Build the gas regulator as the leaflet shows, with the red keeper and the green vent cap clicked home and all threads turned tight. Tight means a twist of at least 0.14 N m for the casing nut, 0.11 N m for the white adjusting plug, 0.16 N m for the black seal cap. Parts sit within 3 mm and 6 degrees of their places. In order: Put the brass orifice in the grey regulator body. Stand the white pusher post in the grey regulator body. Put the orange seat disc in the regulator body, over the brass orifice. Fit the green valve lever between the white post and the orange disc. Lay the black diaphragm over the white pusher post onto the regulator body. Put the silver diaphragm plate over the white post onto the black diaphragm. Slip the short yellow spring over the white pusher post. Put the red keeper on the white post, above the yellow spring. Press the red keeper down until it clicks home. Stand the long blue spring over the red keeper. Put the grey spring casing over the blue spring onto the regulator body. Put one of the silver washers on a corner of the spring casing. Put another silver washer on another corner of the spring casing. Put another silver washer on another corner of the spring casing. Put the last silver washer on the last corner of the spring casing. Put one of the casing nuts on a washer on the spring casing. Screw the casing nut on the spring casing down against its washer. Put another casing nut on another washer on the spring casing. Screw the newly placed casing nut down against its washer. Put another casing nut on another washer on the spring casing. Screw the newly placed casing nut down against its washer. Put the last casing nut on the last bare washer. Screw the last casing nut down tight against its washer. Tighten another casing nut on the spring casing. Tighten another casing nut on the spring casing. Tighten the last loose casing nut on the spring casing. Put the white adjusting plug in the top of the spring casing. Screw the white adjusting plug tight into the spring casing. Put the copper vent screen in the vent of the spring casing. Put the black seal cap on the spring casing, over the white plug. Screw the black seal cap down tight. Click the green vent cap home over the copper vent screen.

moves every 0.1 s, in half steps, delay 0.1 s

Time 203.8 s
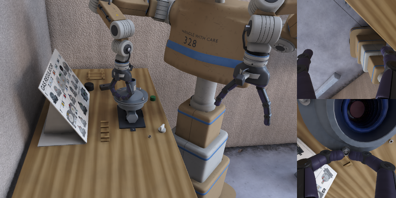C530 R480645506499600496589499454007t500487630i500511630e455550547 L575597413500600500422500562126t500575646i500426647e626518431

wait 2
Rt500505498
R503498503t500502499i500497498
Rt500499500i500501500
Rt500497500i500503500
Rt500496500i500504500
Rt500498500
hold
Ri500501500
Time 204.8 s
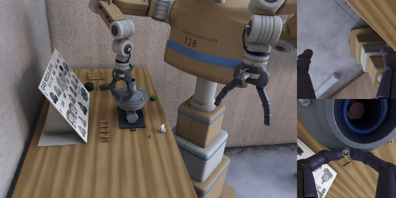C530 R480645506499600496589499454014t500484630i500515630e455550547 L575597413500600500422500562126t500575646i500426647e626518431

hold
R500500503502500499500
R500504503
R501506504504500499500
R501506504
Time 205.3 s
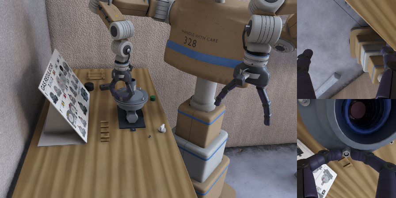C530 R480646506500600497589499454014t500484630i500515630e454550547 L575597413500600500422500562126t500575646i500426647e626518431

R493504501502498499500
R482500497
R479498500500500500500
R481498503
